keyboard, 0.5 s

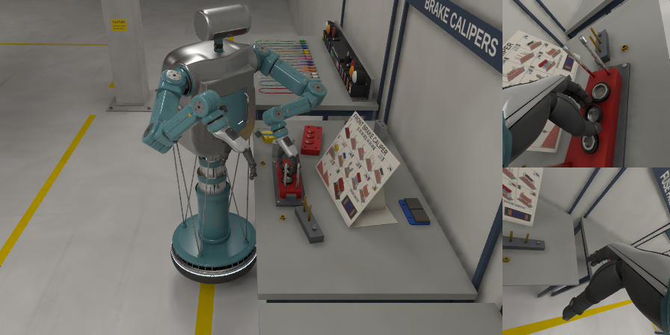R -33 757 1208, 0 100 0, 82 0 -57, 96, tips 15 -12 123, 21 106 124, 4 106 125. L 158 1002 1597, -2 100 2, -71 -3 70, 43, tips 15 -16 125, 24 -73 126, 7 -74 126. Base. Camera 1074, 1 53 85, 100 -1 0

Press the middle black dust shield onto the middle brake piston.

L> r9 k1 l1 z3 thumb 0 -1 0 index 0 -3 0 middle 0 -2 0
